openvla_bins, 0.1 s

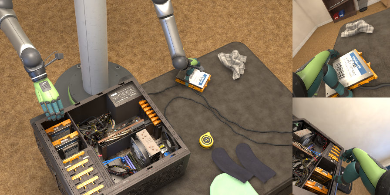R -346 47 1674, 7 73 69, 52 56 -64, 60, tips 15 9 124, 21 84 126, 4 84 125, -12 85 122, -28 87 109. L 239 -113 2232, 10 63 77, -45 72 -53, 96, tips 15 24 115, 21 -119 116, 4 -119 118, -13 -119 114, -29 -116 93. Camera 2211, 5 -57 -82

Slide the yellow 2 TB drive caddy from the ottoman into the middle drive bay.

128 128 128 128 128 128 160 128 128 128 128 128 128 128 128 128 128 128 128 128 128 128 128 128 128 128 128 128 255 128 128 128 128 128 128 128 128 128 128 128 128 128 128 128
